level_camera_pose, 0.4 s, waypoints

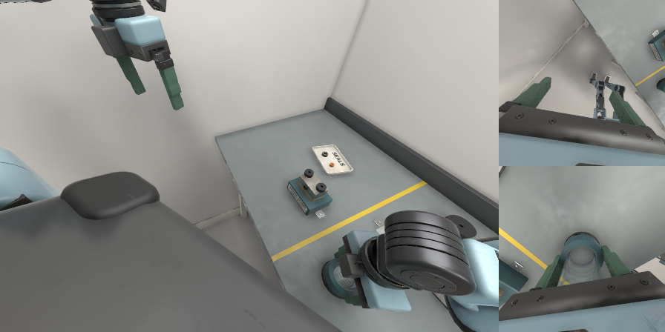R 209 428 57, 0 100 0, -7 0 -100, 71. L -190 160 335, 0 100 0, 85 0 -53, 110. Base. Camera 1287, 0 75 66, 100 0 0
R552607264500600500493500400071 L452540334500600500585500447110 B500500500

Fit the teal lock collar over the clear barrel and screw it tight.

R552607264500600500493500400084 L453540334
